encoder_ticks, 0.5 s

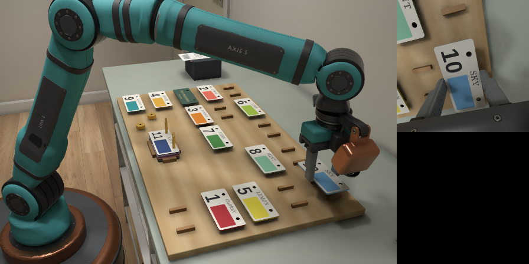R joints 13 22 80 0 78 54, 853 -177 64, 0 0 -100, 92 40 0, 54. Camera 665 -916 565, -9 87 -49, 99 11 0
2191,2293,2955,2047,2940,2663,54

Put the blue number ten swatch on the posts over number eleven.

2176,2145,3110,2047,2934,2679,44
